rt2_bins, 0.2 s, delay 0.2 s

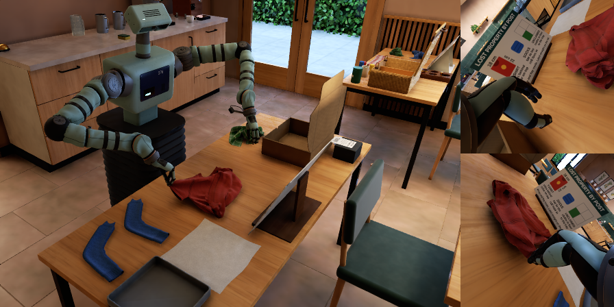R 395 -260 104, 0 0 -100, 89 46 0, 0, tips 10 43 103, 17 35 103, 1 45 106. L 518 190 147, 0 1 -100, -87 50 1, 36, tips 13 -15 104, 17 -64 106, 4 -64 106. Base. Camera 1300 -1157 968, -48 72 -50, 82 57 2

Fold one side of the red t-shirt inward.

0 125 120 124 129 128 131 255 128 128 128 128 128 128 128 128 128 128 128 128 128 128 128 139 128 128 128 128 128 128 128 128 128 128 128 128
